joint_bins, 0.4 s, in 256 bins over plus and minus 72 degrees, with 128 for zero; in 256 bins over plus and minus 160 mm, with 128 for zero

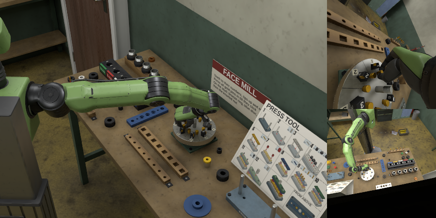R joints -57 98 50 75 21, 332 -610 880, 36 -3 -93, 16 99 3, 2, tips 12 34 123, 16 58 126, 6 45 63, -11 43 56. Torso joints 666. Base. Camera -1043 -579 2063, 78 3 -62, 4 -100 -1

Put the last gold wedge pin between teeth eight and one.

128 128 127 130 127 25 127 120 129 126 136 129 128 128 129 128 127 130 128 128 128 128
